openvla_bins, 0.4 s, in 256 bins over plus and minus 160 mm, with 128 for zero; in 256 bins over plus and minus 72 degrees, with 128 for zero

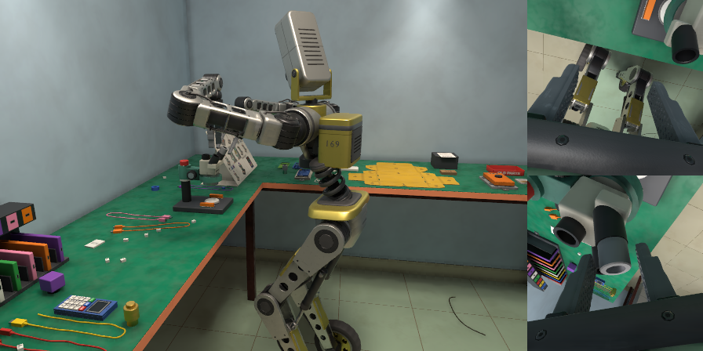R -157 -108 1558, -36 90 -25, 86 42 29, 41. L -174 -119 1399, 2 97 26, 20 -26 95, 70. Base. Camera 540, -1 -97 -26

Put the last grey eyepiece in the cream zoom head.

144 103 118 128 128 128 95 128 128 128 128 128 128 162 128 128 128
